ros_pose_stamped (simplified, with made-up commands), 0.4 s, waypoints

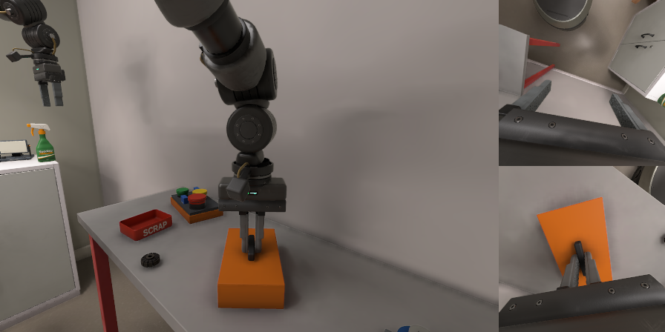R 491 -542 56, 0 0 -100, -56 83 0, 12. L 478 290 316, 0 0 -100, 0 100 0, 110. Base. Camera 169 -759 289, 80 56 -22, 57 -82 1
right_pose: {position: {x: 0.4910, y: -0.5425, z: 0.0561}, orientation: {x: -0.290, y: 0.957, z: 0.001, w: 0.002}}
right_gripper: {position: 0.0124}
left_pose: {position: {x: 0.4778, y: 0.2897, z: 0.3163}, orientation: {x: 0.000, y: -1.000, z: 0.000, w: 0.001}}
left_gripper: {position: 0.1100}
base: {forward: 0.0000, left: 0.0000, turn_left: 0.000}

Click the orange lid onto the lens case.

right_pose: {position: {x: 0.4910, y: -0.5419, z: 0.0633}, orientation: {x: -0.293, y: 0.956, z: 0.001, w: 0.002}}
right_gripper: {position: 0.0075}
left_pose: {position: {x: 0.4779, y: 0.2898, z: 0.3161}, orientation: {x: 0.000, y: -1.000, z: 0.000, w: 0.001}}
